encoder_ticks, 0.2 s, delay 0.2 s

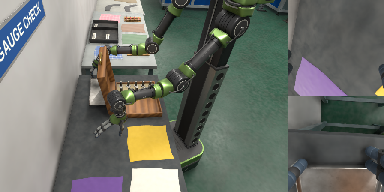R joints 27 17 68 14 -46 159, 580 -456 21, 0 0 -100, -98 21 0, 88, tips 0 -53 146, 12 52 147, -12 52 147. L joints 0 37 56 0 -104 0, 727 220 136, 48 0 -88, -88 0 -48, 126, tips 0 75 145, 12 -74 147, -12 -74 147. Torso joints 781. Base. Camera 919 875 1015, -38 -65 -66, -89 45 7
2357,2237,2824,2203,1520,3855,88,0,-53,146,12,52,147,-12,52,147,2048,2468,2687,2048,861,2048,126,0,75,145,12,-74,147,-12,-74,147,781,0,0,2048

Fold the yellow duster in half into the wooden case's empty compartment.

2373,2224,2885,2206,1468,3850,88,0,-53,146,12,52,147,-12,52,147,2048,2467,2690,2048,859,2048,126,0,75,145,12,-74,147,-12,-74,147,781,0,0,2048
